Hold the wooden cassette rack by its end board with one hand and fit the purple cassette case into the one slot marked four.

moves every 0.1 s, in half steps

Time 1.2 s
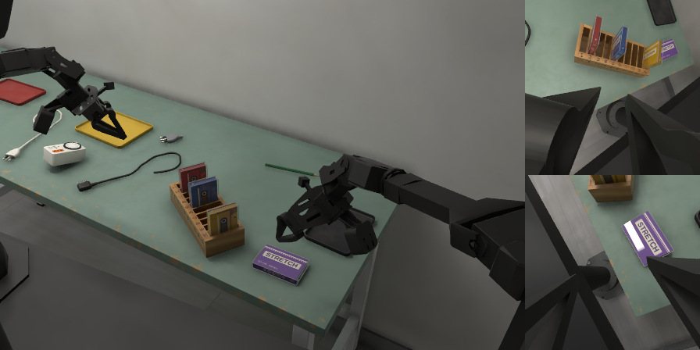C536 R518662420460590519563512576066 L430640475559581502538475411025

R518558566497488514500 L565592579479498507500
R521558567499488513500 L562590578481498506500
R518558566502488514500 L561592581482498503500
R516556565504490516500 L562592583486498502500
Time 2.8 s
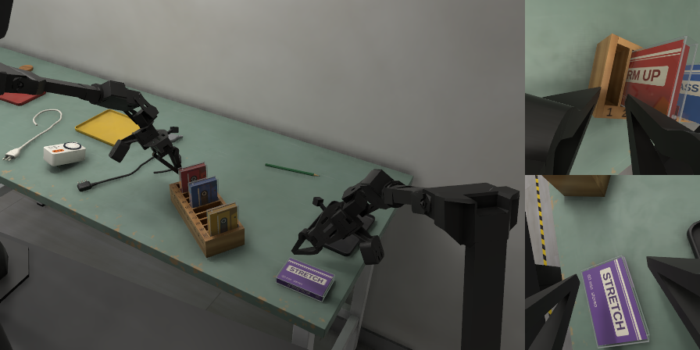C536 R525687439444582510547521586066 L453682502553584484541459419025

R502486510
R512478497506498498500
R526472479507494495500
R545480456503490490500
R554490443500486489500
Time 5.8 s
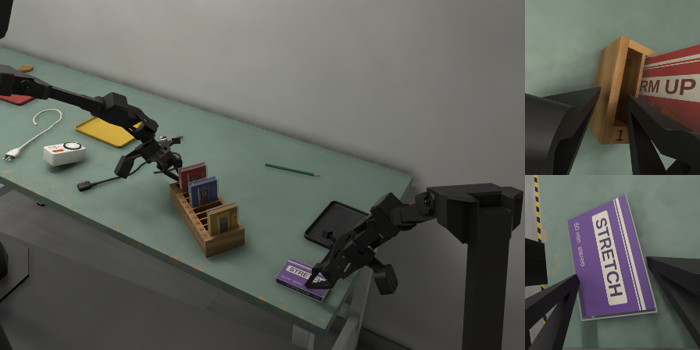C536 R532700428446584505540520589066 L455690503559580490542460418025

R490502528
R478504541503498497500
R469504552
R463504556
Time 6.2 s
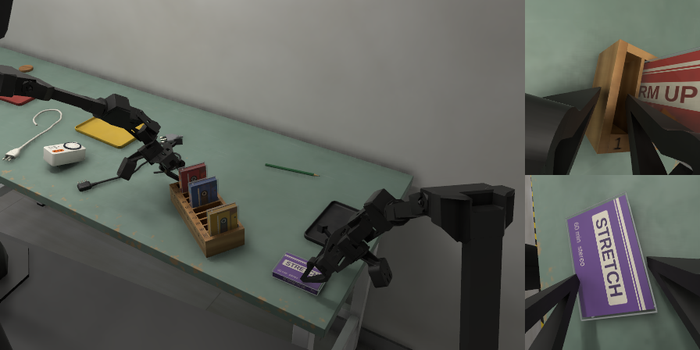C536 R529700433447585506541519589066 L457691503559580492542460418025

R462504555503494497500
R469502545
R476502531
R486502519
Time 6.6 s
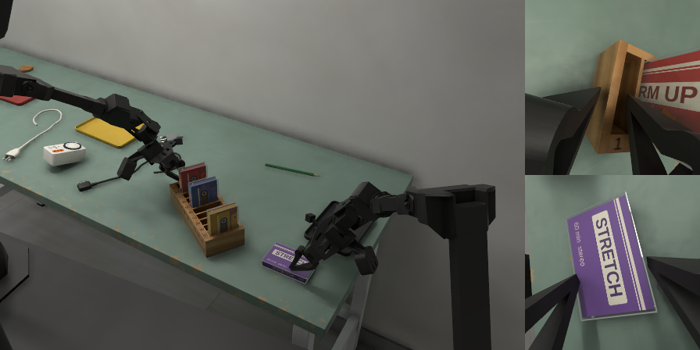C536 R524700441448585506540519590066 L457691503559580492542460418025

hold
R496502506
hold
R499504503503496497495 L507486506503500497495
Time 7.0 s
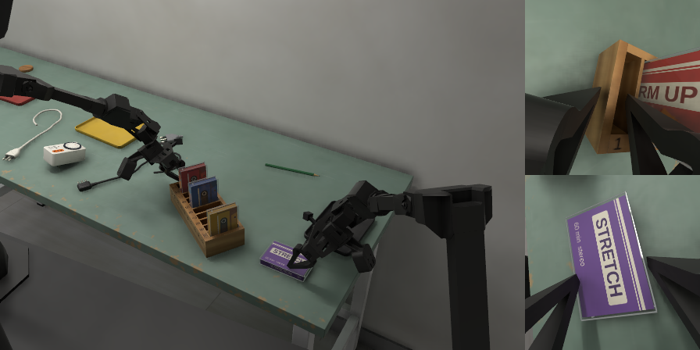C536 R524700442448585506540518590066 L457691503559580492542460418025

R503512492500490494500 L506488504
R508520484500484489500 L503488503
R509522481500484489495 L503488501504500498495
R508520482 L503488501
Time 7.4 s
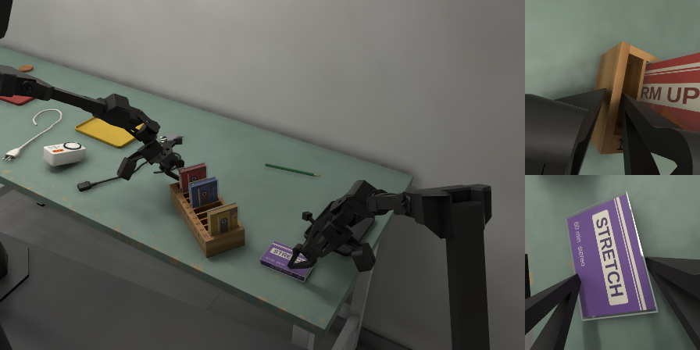C536 R524700441449586505539518590063 L457691503559580492542461418015

R504510483507484491500 L504488500502500499495
R502500484515484489500 L504486500
R497496482527486487500 L504486500501500497496
R491492484535488486505
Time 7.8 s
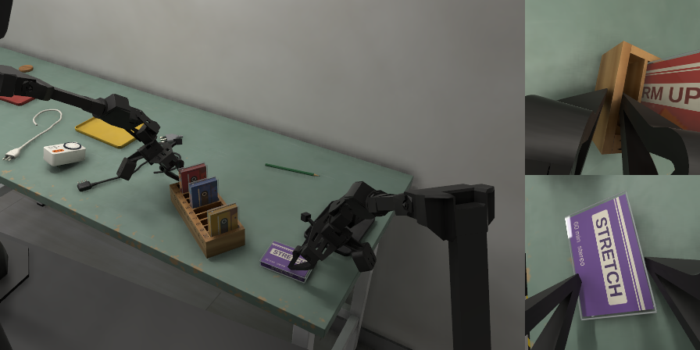C536 R524699440452587511537509592061 L456691503559580492542461418013

R487490484541490483500
R482488483543490483505
R482486483544492482500
R482486483544494482505
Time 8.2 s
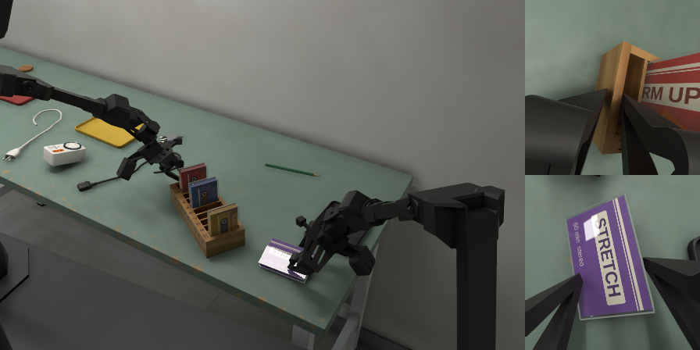C536 R523697440460587531536484592058 L456691503559580492542461418013

R483484485544496482500
R486486486544498482505
R484484487544498482500
R482482488544498482505
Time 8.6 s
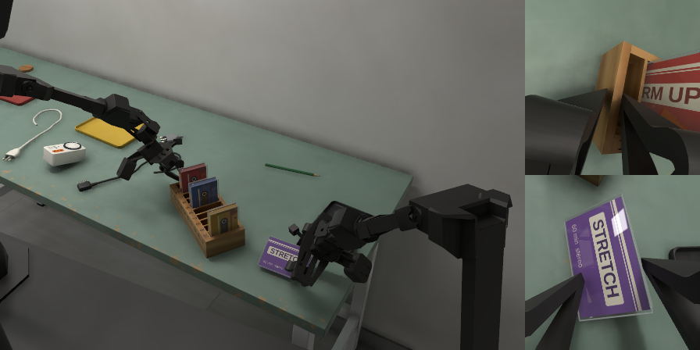C536 R522695438469580551534459585055 L456691503559580492542461418013

R482482488545500484500
R481484486544500482505
R485492485544498480500
R488500481541498479505
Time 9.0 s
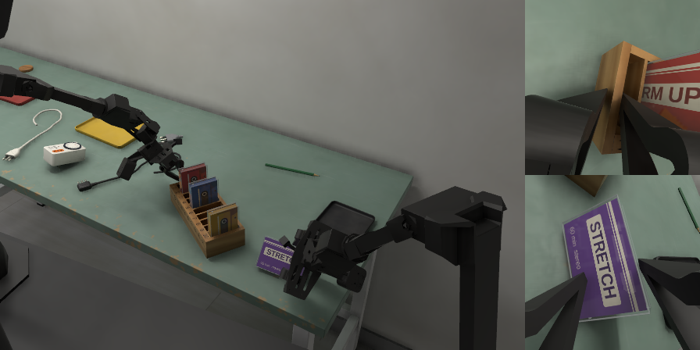C536 R519693437477568570529436571049 L456691503559580492542461418013

R488502481541500479505
R486500482543500478505
R485500480543498478500
R487500479543498478505
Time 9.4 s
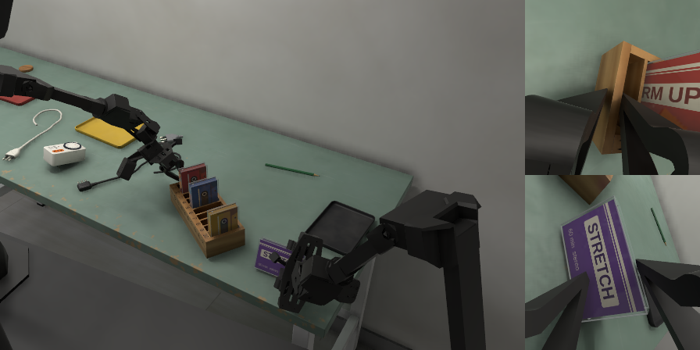C536 R517692435484550585521418553045 L456691503559580492542461418013

R490502480537498480500
R491502482530498483505
R494504485519498488500
R498506490508500493505
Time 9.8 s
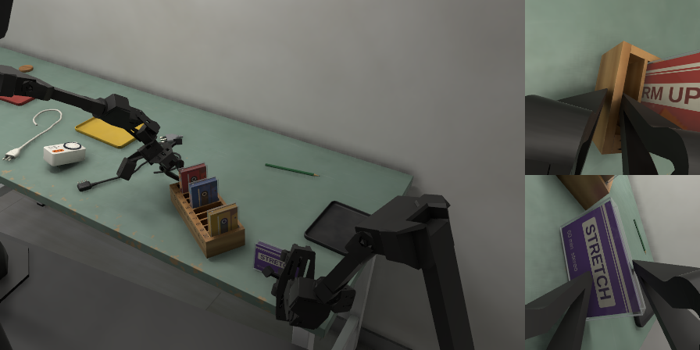C536 R515691433487537592514409539040 L456691503559580492542461418013

hold
R501508493499500498505
hold
R504510494497500499505
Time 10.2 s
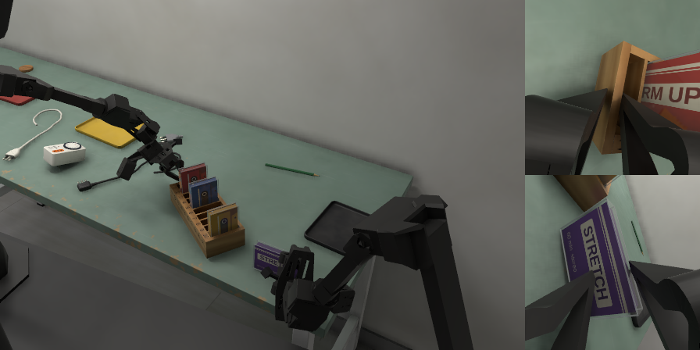C536 R515690433487535593513408537032 L456691503559580492542461418013

hold
R504512494495500498505
hold
R504514494495500498505
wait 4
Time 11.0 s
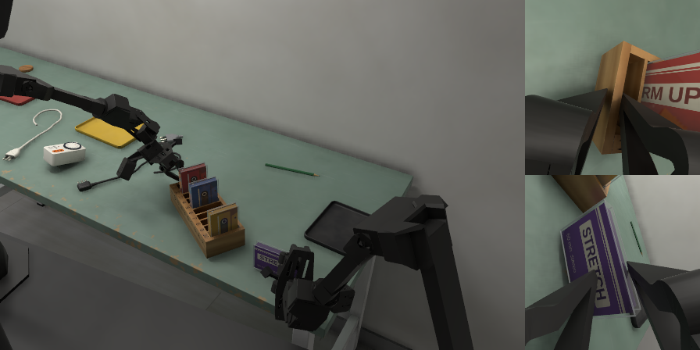C536 R515690433487535593513408536030 L456691503559580492542461418013

R503512492495500498536
R501498493494500502500
R497480493492500507500
R499466498480500519500
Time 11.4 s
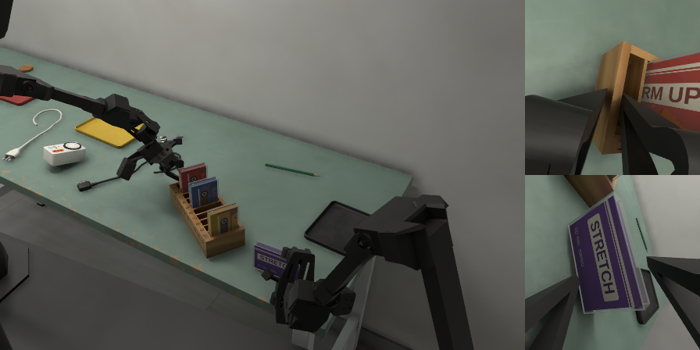C536 R515692432487540591514410541066 L456691503559580492542461418013

R504460500465500530500
R515464505452502535500
R519468505444502538500
R515470505442500537500
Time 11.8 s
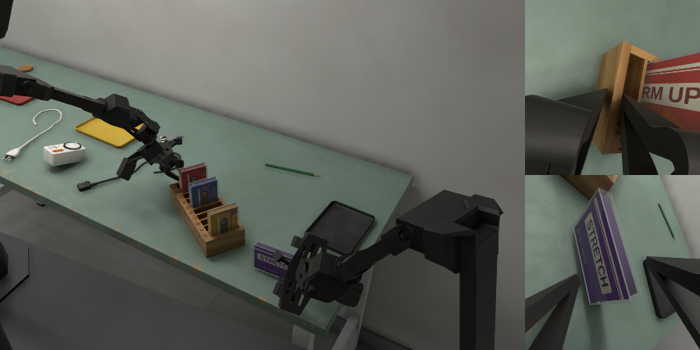C536 R517691431480558579527426562066 L456691503559580492542461418013

R510466504442500537500
R512464504441498535500
R515464505438498534500
R517470504435498531500
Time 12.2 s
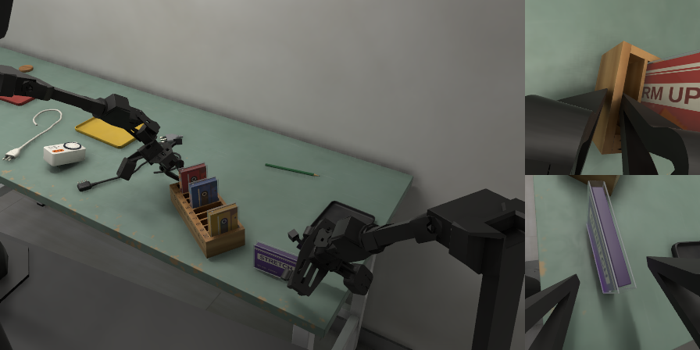C536 R520690430465580549540465585066 L456691503559580492542461418013

R520478502437498526500
R518482501447496519500
R514488503460496514500
R507486506478496509500
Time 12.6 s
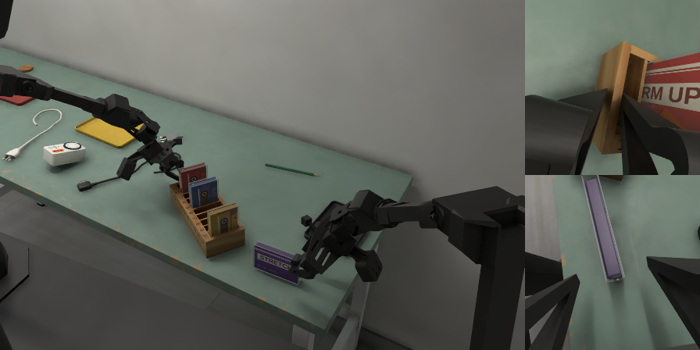C536 R523689429456587523541497591066 L456691503559580492542461418013

hold
hold
hold
R499490513503500501460
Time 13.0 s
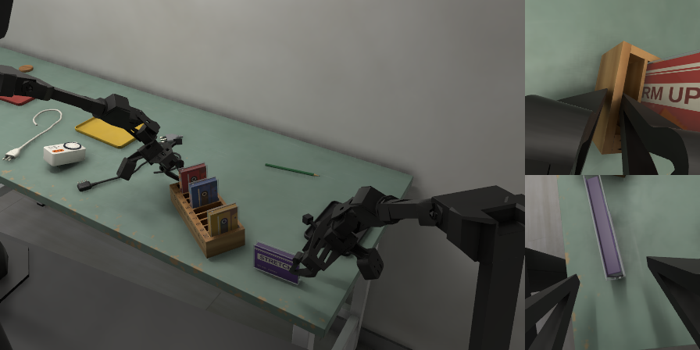C536 R524689428455587519540500592066 L456691503559580492542461418013

R498490516503500501460
R501490517503500501460
R500488515503500501472
hold
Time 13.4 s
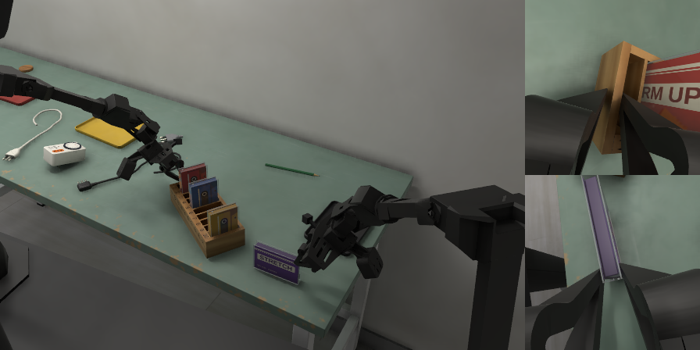C536 R523689429455587519539501592016 L456691503559580492542461418013

hold
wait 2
R499468513507502501500 L511486500501506497490
R497448514510500503500 L519488499502512499500
R497434519514492503500 L530488499501520497500
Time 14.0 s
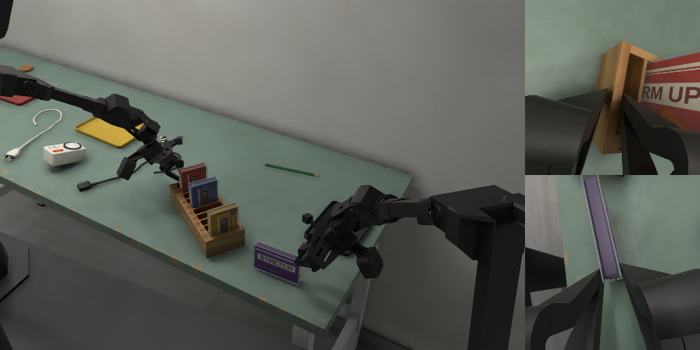C536 R524689429455587518539501592016 L456691503559580491541461417013

R493424525522478502500 L540486497503526497500
R491434532529464503500 L549486493503530497500
R491448536532454504500 L554484489503532497500
R490452539536448504500 L558484483501534497500
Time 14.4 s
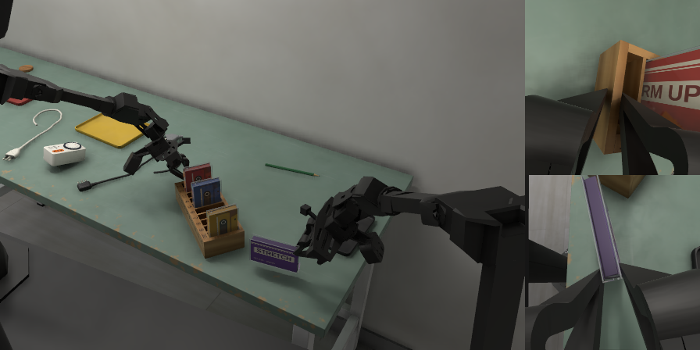C536 R523683430453586519525493596016 L460691504557580485531461413013

R489460541538446504500 L558484478500534496500
R488466539540444503500 L563484474500536496500
R490466539543444504500 L562484477502534495500
R490466539545444503500 L562484477500534496500
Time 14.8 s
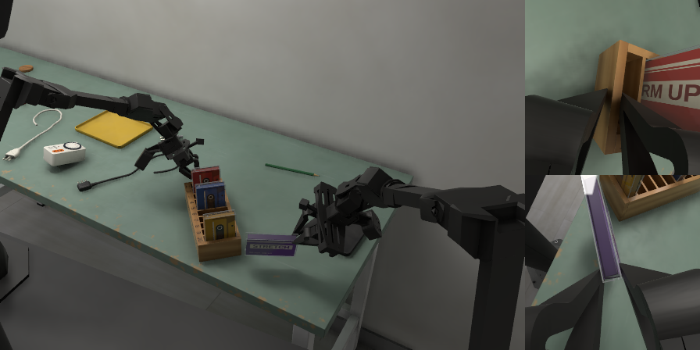C536 R521679436445581519488470595016 L467691502554580474513462408013

R490466539545446505500 L561484475501534497500
R488466539545448505500 L558484474501534497500
R488464539547448504500 L560486471501534497500
R490462539550450505500 L561484469500534496500
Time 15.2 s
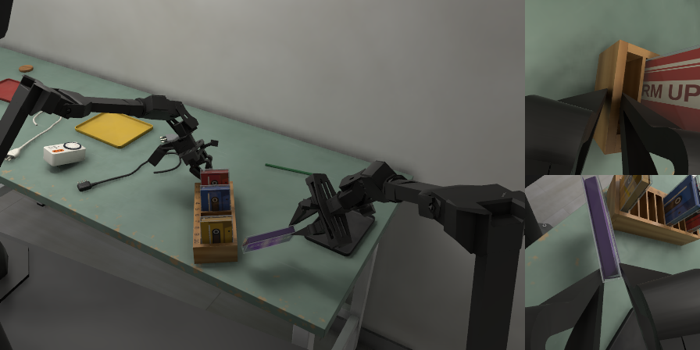C536 R520676440438576519459448575016 L474690501549580465497462408013

R490460539552450505500 L561482464500534496500
R492460538552452505500 L561482460500534496500
R492462538552452505500 L559480459501534497500
R491462536554452506500 L549480462501530497500
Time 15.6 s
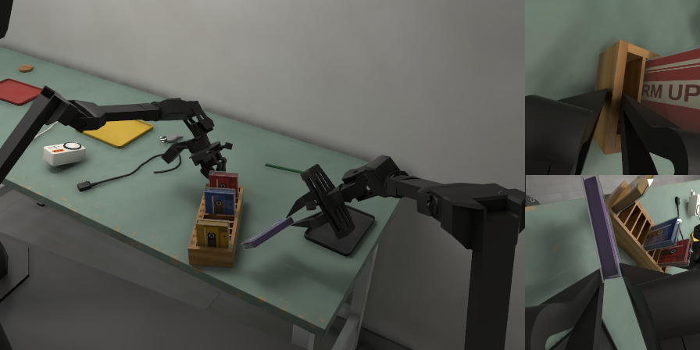C536 R519673445432570520441431542016 L481690497543580458480462409013

R491464536556454505500 L539480469501522497500
R491462536556456505500 L528480478500514496500
R491460536558458504500
R492460538559458506500
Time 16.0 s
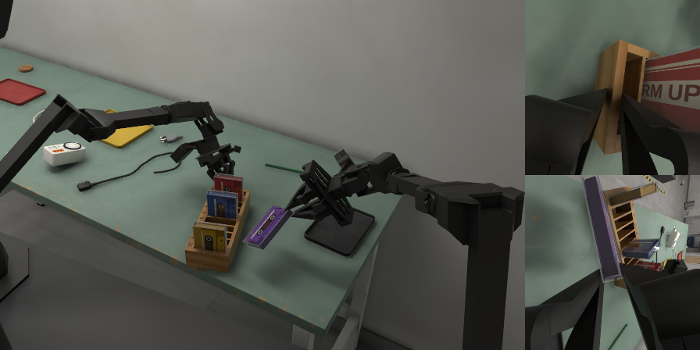C536 R517671448426564520436424507016 L484690495539580454472463412013

R492460538561458505500
R494460537561460505500
R493460535561462505500
R491460536562464505500
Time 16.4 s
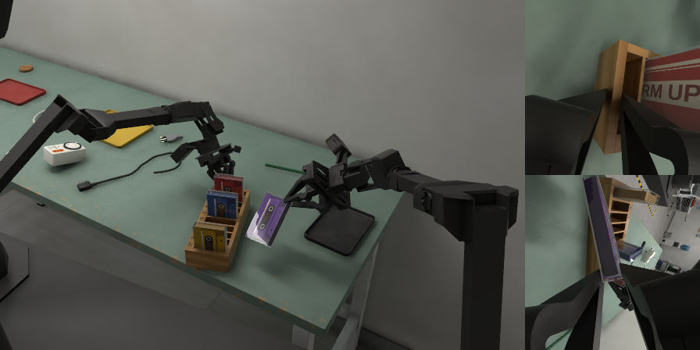C536 R516667453420556520441430461016 L484690495538580454472462412013

R491460536565464506500 L515480489
R491460536565466506500
R493460535565466506500
R493460535565470506500
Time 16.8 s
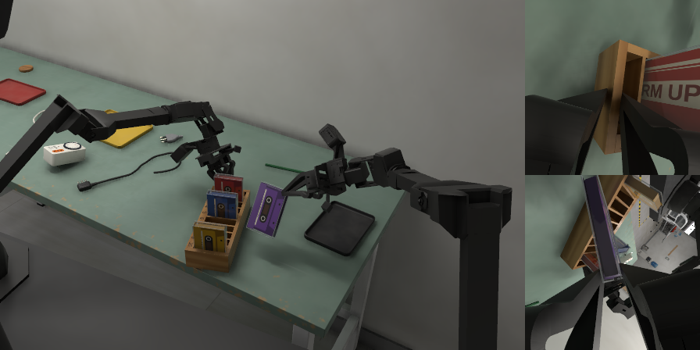C536 R515665457415549521452447430016 L484690495538580454472462412013

R494458533567470505500
R494458533570472506500
R494458533570472506500
R494460533565476506500
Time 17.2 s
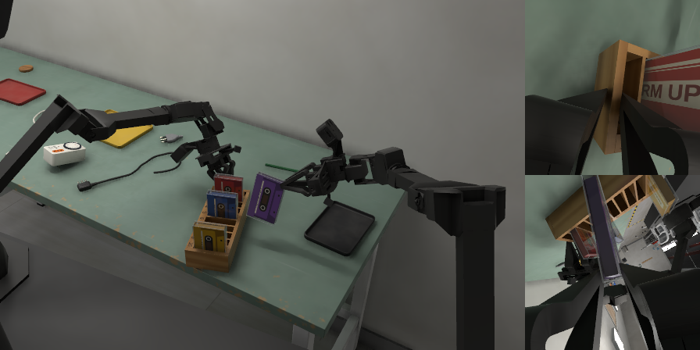C536 R514662462411539521470482407016 L484690495538580454472462412013

R495462530556480505500
R495466524545486505500
R497468519532492504500
R499472513519496505500
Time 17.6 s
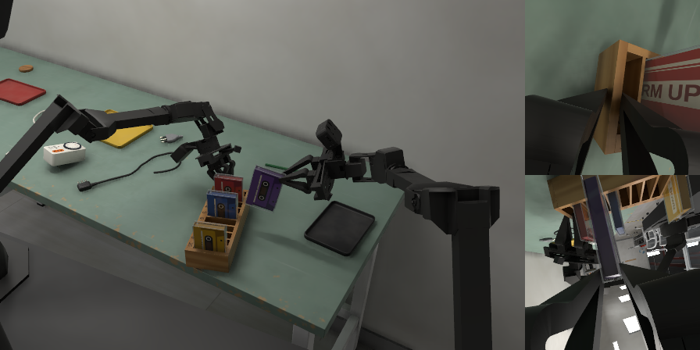C536 R513660465408533521480507402016 L484690495538580454472462412013

hold
R501474508508500503500
hold
R497474510
R477478518505494502500
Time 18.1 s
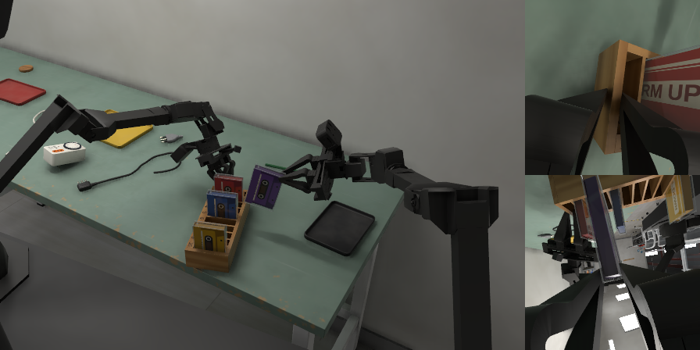C536 R512660465408532521481509402016 L484690495538580454472462412013

R449482528505488502500
R416490526503488501500
R390492521
R388492516
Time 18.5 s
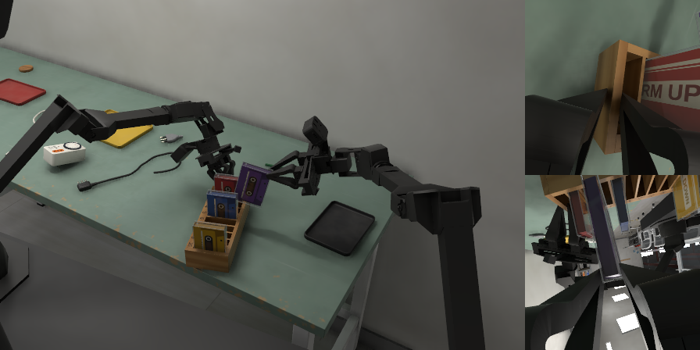C536 R504661469407533517485508401016 L485690495538580454472462412013

R402492514
R436496513
R470500512
R493500509
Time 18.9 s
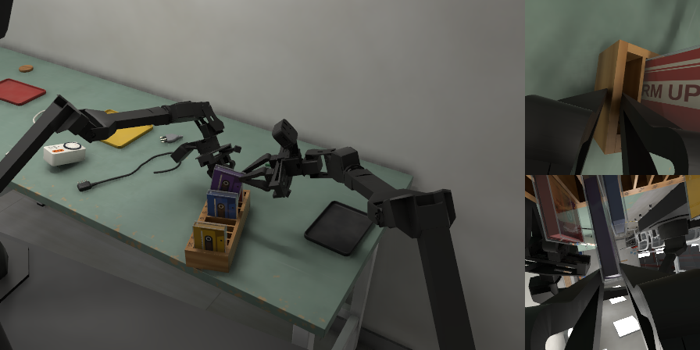C536 R491665470407533515487508401016 L485690495538580454472462412013

R500494506503502503500
R498474501504500505500
R498458496506500504500
R499454492504498505500
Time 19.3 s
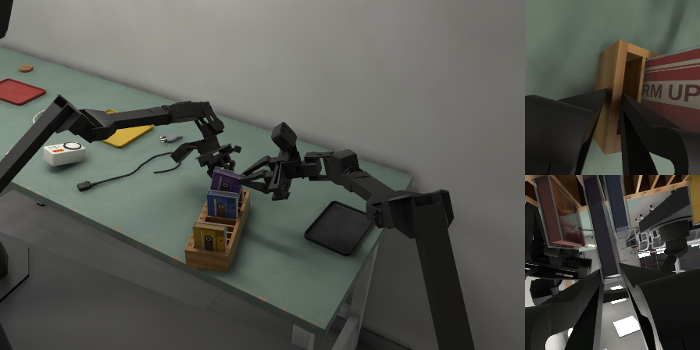C536 R491666470407533515487508401016 L485690495538580454472462412013

R500454489502498506500
R502452488500496504500
R503456490497498503500
R506462500
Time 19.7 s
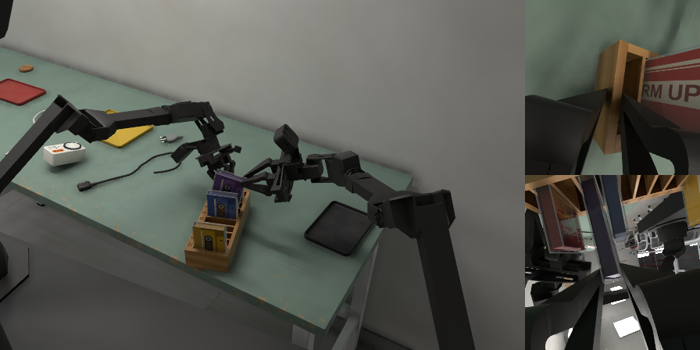C536 R492667469407533514488507401016 L485690494538580454471462412013

R511470511499502503500
R511470517
R510472520502504499500
R506478519502504495500
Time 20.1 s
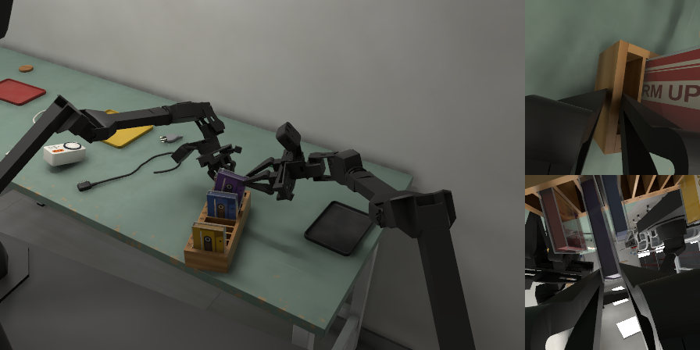C536 R493667470407534513487503401016 L485690494538580453471463412013

R502480521503504492500
R495482519504502488500
R490484517505502487500
R491482515506502489500
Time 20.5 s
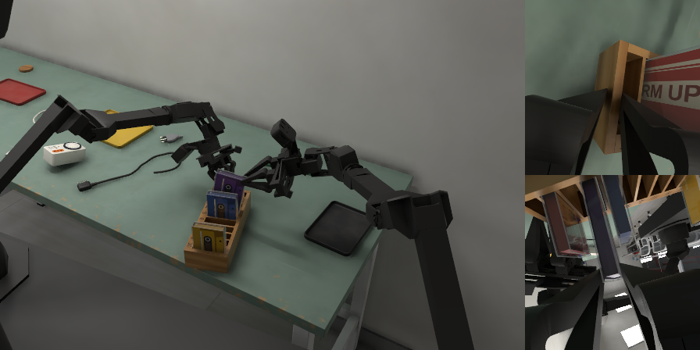C536 R492667471409539513486500401016 L485690494538580453471463412013

R496480512508502494500
hold
hold
R496484510508502494500
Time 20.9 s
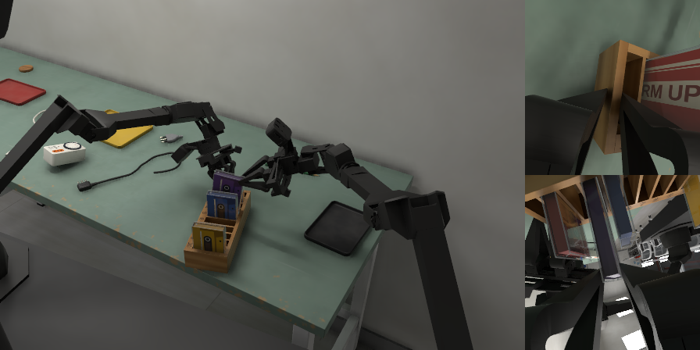C536 R491668471411543513486501401016 L485690494538580453471463412013

R489492509506502489500
R484498509505502485500
R482500509505502487500
R485504511504500490500
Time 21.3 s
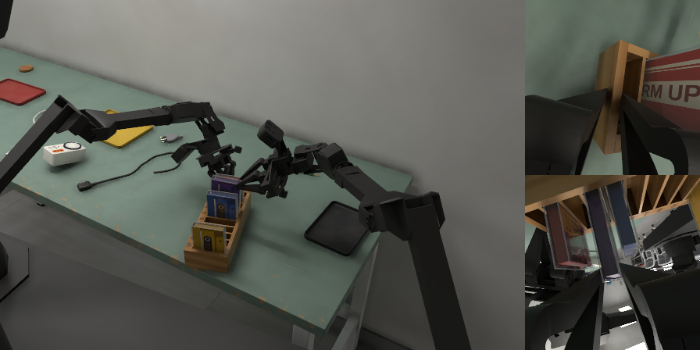C536 R489671472415550513485501401016 L485690494538580453471463412013

R486506512504500494500
R490504513
R492496512504500500500
R493488509505500502500
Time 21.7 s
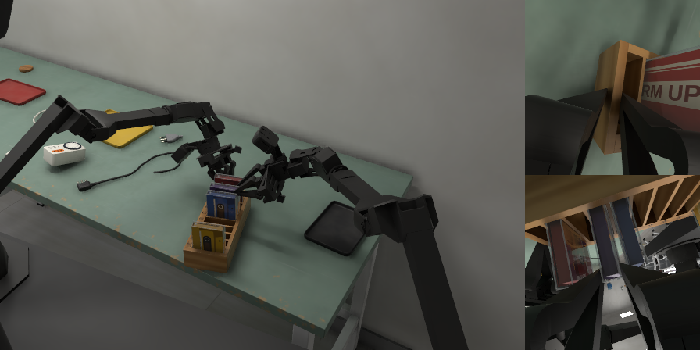C536 R488676472416553512486500401016 L485690494538580453471463412013

hold
hold
hold
R500472511506500504510
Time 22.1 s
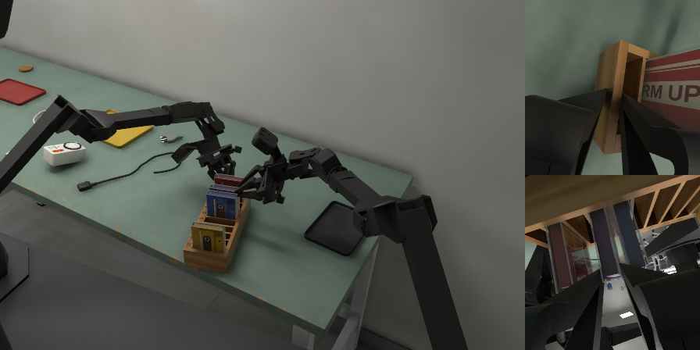C536 R488677472416553512486500401017 L485690494538580453471463412013

R507466512506500504507
R515450505508500503500
R528430499
R549410497510500503500
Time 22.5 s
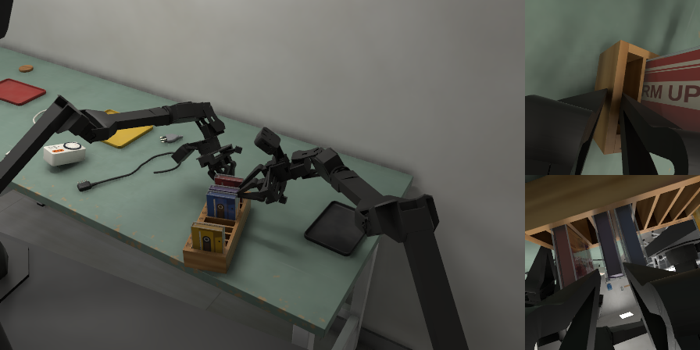C536 R490676472416553511486499401023 L485690494538580453471463412013

R566384497 L509478496
R578370496510502503500 L507466501502494495500
R582370490 L501454508501486493500
R575374489505502502500 L489452515502476495500
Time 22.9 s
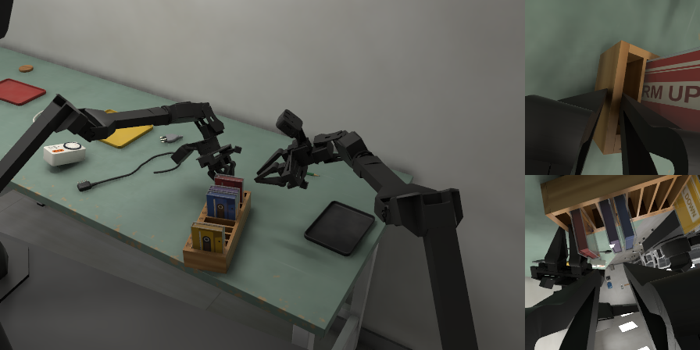C536 R502664471416553512485500401023 L485690494540579454473463411013

R561386486 L474454521502468495500
R539408489 L461456527500464496500
L453458532502460495500
L450460536502458495500
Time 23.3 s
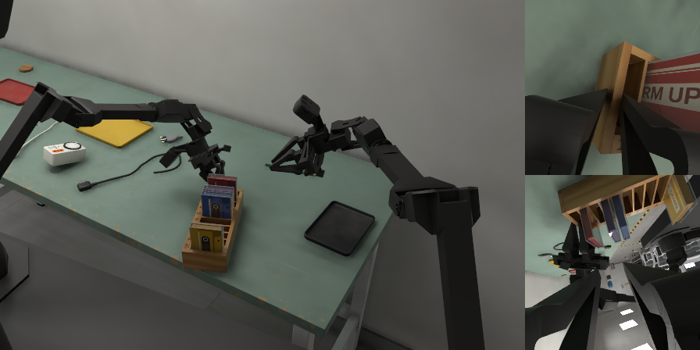C536 R508656470416553512485499401023 L479690495546579461488462408013

L449460538503458497500
L446462537501456497500
L444464538501456497500
L444464536501454497500
